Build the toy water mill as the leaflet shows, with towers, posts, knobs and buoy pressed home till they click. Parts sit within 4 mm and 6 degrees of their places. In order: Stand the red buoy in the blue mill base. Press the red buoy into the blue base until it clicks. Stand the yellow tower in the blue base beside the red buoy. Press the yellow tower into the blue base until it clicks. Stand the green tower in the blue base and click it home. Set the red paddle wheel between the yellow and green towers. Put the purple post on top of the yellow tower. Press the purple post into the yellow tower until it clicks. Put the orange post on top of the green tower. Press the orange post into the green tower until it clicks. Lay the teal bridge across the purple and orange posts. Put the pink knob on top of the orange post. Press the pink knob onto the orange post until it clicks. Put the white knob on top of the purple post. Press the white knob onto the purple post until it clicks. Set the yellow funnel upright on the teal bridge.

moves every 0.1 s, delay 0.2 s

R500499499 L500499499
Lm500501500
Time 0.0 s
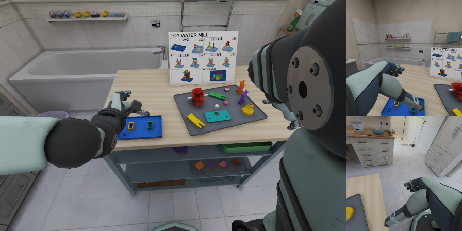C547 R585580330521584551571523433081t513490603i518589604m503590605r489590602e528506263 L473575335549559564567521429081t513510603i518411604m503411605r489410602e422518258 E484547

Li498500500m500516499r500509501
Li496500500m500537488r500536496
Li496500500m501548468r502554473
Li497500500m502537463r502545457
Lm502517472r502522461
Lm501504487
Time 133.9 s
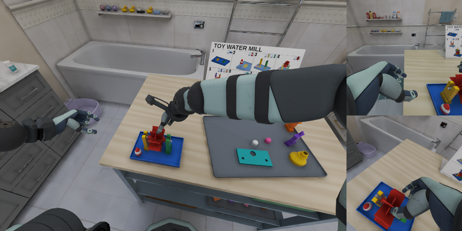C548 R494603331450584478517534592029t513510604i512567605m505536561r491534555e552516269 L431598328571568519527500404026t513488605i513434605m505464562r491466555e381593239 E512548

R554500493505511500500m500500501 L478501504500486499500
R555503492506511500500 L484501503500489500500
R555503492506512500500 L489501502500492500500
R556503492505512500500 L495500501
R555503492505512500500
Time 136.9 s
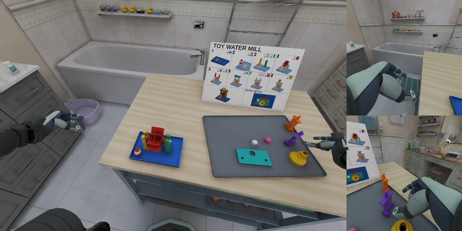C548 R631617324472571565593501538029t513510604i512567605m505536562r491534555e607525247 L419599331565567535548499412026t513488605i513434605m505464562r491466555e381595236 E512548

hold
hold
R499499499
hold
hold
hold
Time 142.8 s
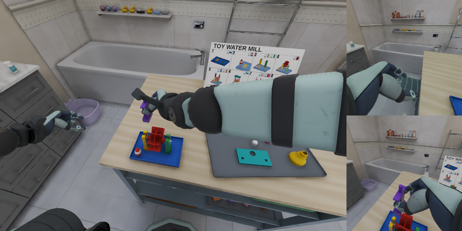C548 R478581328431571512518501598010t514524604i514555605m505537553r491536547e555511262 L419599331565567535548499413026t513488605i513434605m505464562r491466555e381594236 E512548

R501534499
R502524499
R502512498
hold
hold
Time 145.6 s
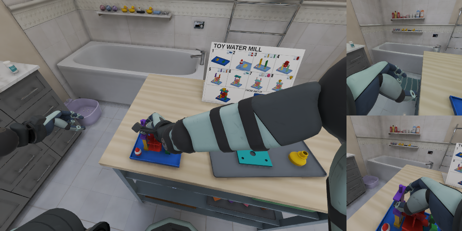C548 R476603327431571512517500598011t514523604i514556605m505537553r491536547e547519273 L419599331565567535548499412026t513488605i513434605m505464562r491466555e382594236 E512548

Rt500499500
Rt500497500i500503500
Rt500496500i501504500
Ri500503500m500500501r500500501
R502499498t499497500m500499505r500499504
R509498497i499501500m500498506
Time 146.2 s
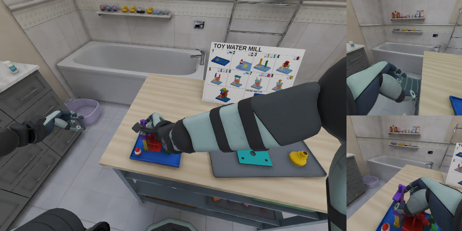C548 R476603327431571512517500598018t514519604i514560605m505537553r491536547e547519273 L419599331565567535548499412026t513488605i513434605m505464562r491466555e382594236 E512548

R516496496i499501500m500499506r500499505
R514488496m500500505r500499504
R507480497r500499504
R498477497
R492481496m500501501
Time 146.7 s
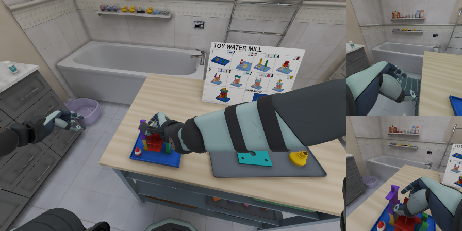C548 R481598326431571512517500598019t513517604i513561605m505536561r491534554e552516270 L419599331565567535548499412026t513488605i513434605m505464562r491466555e381594236 E512548

R489489496
R488496496
R493500497m500500501
hold
hold
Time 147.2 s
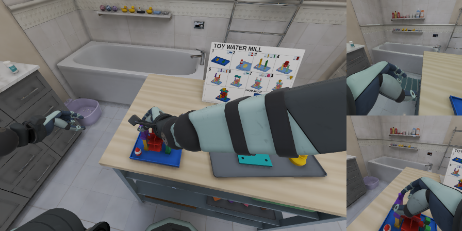C548 R476593325431571512517500598020t513517604i513562605m505537562r491534555e550514267 L419599331565567535548499412026t513488605i513434605m505464562r491466555e382594236 E512548

hold
R500501499
R500503499
R501507498
R503510496
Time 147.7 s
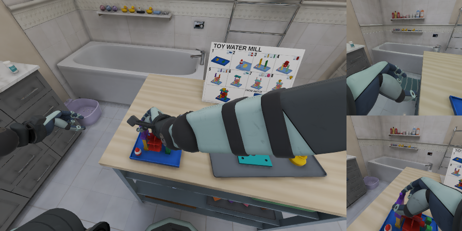C548 R476594325431571512517500598019t513517604i513562605m505536562r491534555e549514267 L419599331565567535548499412026t513488605i513434605m505464562r491466555e382594236 E512548

R503513495
R503517494
R502516495
Ri496494500
R501513496496499498500i495492500
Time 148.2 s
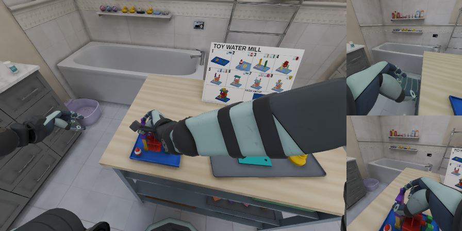C548 R476596325430570515518497598023t513517604i517568606m505537563r491534555e548515269 L419599332565567535548499412026t513488605i513434605m505464562r491466555e381595237 E512548

Ri494491499
Ri494489499
Ri494487498
Ri494487498
Ri495486498
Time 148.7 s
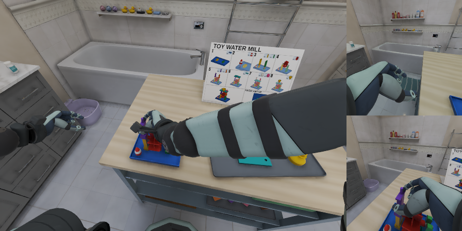C548 R476596325430569515517496598023t513517604i516567606m505537563r491534555e548515269 L419599332565567535548499412026t513488605i513434605m505464562r491466555e381595237 E512548

R501500500500500500500t500497500i496490499
Ri495490499
hold
Ri497497499
Ri497499499
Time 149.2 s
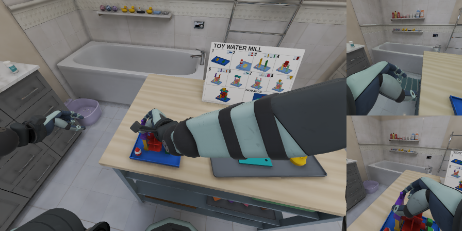C548 R477595326429569517518494598021t513514604i512558605m505536562r491534555e549515268 L419599331565567535548499412026t513488605i513434605m505464562r491466555e382594236 E512548

Ri497501499
Ri497502500
R500504498i497503500
R500505498i497503500
R499505497
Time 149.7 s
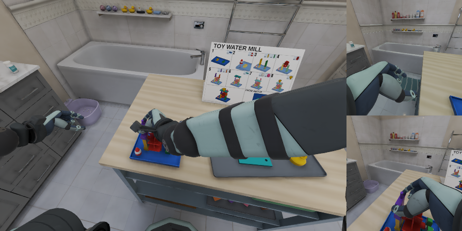C548 R476595325429569516518495598023t513514604i512562605m505537563r491534555e548515268 L419599331565567535548499412026t513488605i513434605m505464562r491466555e382594236 E512548

R499506497i498501500
hold
hold
hold
R500505496i499498500
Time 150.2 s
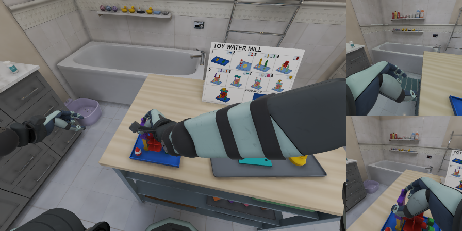C548 R476595325429569517518494598025t513514604i511566605m505537563r491534555e548515269 L419599331565567535548499412026t513488605i513434605m505464562r491466555e382594236 E512548

R499505495
R499505494
R499505493i500497500
hold
Ri500495500
Ri499495500
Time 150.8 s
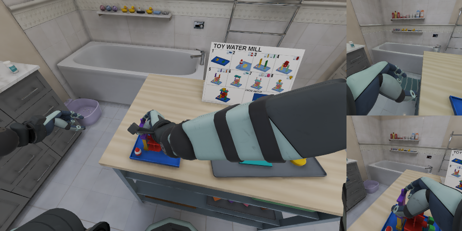C548 R475595324429569517518494598026t513514604i512567605m505537563r491534555e547515268 L419599331565567535548499412026t513488605i513434605m505464562r491466555e381594236 E512548

hold
R501505498i498495500
R503504500i498494499
R505503503
R505503504
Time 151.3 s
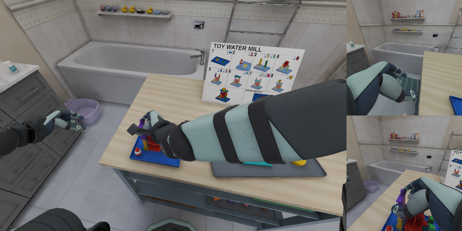C548 R475595324429569517518494598025t513514604i513566606m505537563r491534555e547515268 L419599331565567535548499412026t513488605i513434605m505464562r491466555e381594236 E512548

R503503503
hold
Ri499499500
R501503497i499500500
R501503495
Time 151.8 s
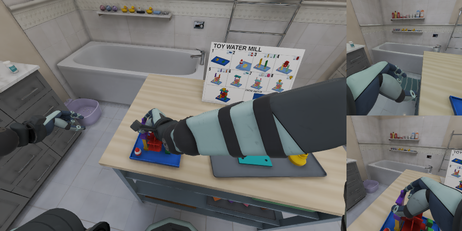C548 R476595326429569516518495598023t513514604i512562605m505537563r491534555e549515269 L419599331565567535548499412026t513488605i513434605m505464562r491466555e381594236 E512548

R500503494i499500500
R500503494i499500500
hold
hold
R501503499
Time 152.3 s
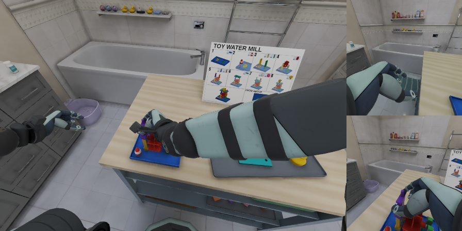C548 R476595325429569516518495598025t513514604i512565605m505537563r491534555e548515268 L419599331565567535548499412026t513488605i513434605m505464562r491466555e382594236 E512548

R501503500i499499501
R501503500
hold
hold
hold
hold
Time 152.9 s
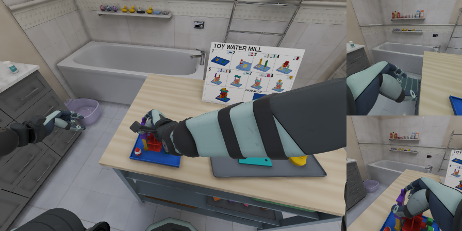C548 R476595325429569516518495598025t513514604i512566606m505537563r491534555e548515268 L419599331565567535548499412026t513488605i513434605m505464562r491466555e382594236 E512548

Ri500497499
hold
R501503498i500497499
Ri499497499
hold
hold
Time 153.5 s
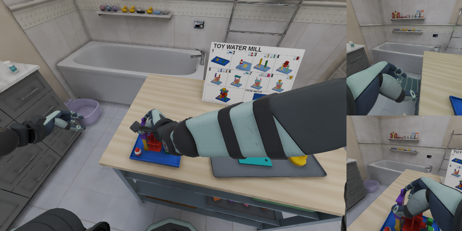C548 R476595325429569516518495598024t513514604i513565605m505537563r491534555e548515269 L419599331565567535548499412026t513488605i513434605m505464562r491466555e382594236 E512548

hold
R500503497
R499503495i499499500
R498503494
R499503494i498500500
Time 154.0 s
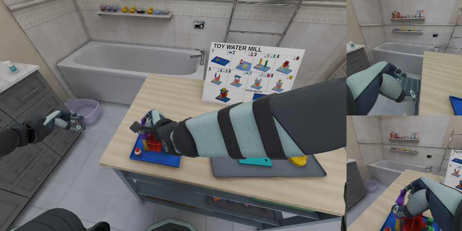C548 R476595325429569516518495598024t513514604i513564605m505537563r491534555e548515268 L419599331565567535548499412026t513488605i513434605m505464562r491466555e381594236 E512548

R500503496
hold
hold
R501504497i499499501
R501505497
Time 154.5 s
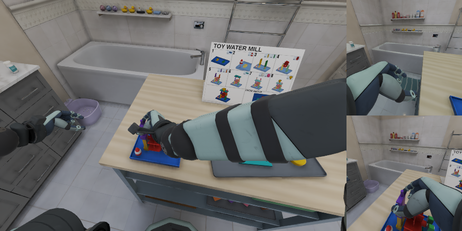C548 R476595324429569516518495598025t513514604i512565605m505537563r491534555e547515268 L419599331565567535548499412026t513488605i513434605m505464562r491466555e382594236 E512548

R501506497
hold
R501506497
Ri498496499
Ri498495499
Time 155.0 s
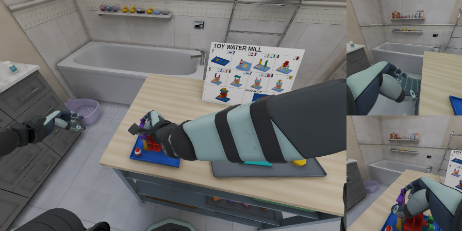C548 R476595324429568517518494598026t513514604i513567606m505537563r491534555e547515268 L419599331565567535548499412026t513488605i513434605m505464562r491466555e381594236 E512548

hold
Ri498495499
hold
Ri498495499
R500506496
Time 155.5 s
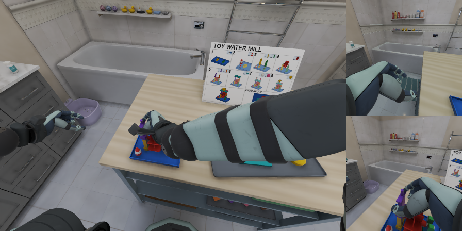C548 R476595324429568517518494598025t513514604i513565605m505537563r491534555e547515268 L419599331565567535548499412026t513488605i513434605m505464562r491466555e381594236 E512548

hold
R501506495
R501506495i498496500
R501506495i497496500
hold
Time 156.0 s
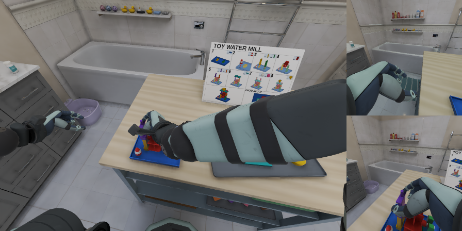C548 R476595324429568517518494598025t513514604i513565605m505537563r491534555e547515268 L419599331565567535548499412026t513488605i513434605m505464562r491466555e381594236 E512548

hold
Ri498495500
hold
R501506497t500501500i499496500
R501498498500500500500t500504500i500494500
R501490500503500501500i501494499m500500499
R500484501504500502500t500511498i501488498m500500498r500500498
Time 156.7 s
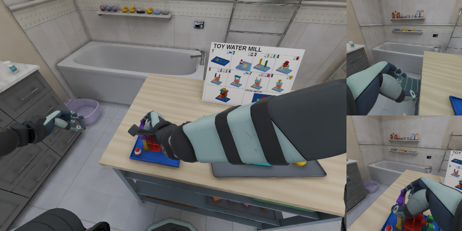C548 R476595324429568517518494598025t513514604i512566606m505537563r491534555e547514267 L419599331565567535548499412026t513488605i513434605m505464562r491466555e381594236 E512548

R503482500503501502500t501517496i502484496m500500497 L501499498
R512481497t500499500i500502500m500500501r500500501
R523481494500501500500
R537486495500504500500i499510502
R547493498499509500500e532495491
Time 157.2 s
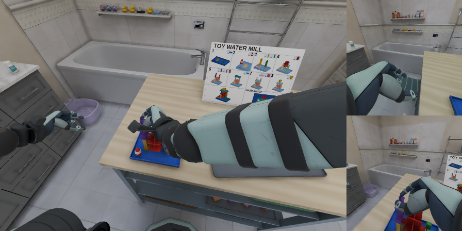C548 R479587323428566521519490598008t513525603i514554604m505536561r491534555e554510262 L420599331565567535548499412026t513488605i513434605m505464562r491466555e382594236 E512548

R553501502499513501500e534501497
R556507505499514501500e529502498 L502499499
R557510506499515501500e523501496 L509498499499504502500
R556509506499515500500 L518497498498508504500
R556510506498515500500 L527495497497512506500
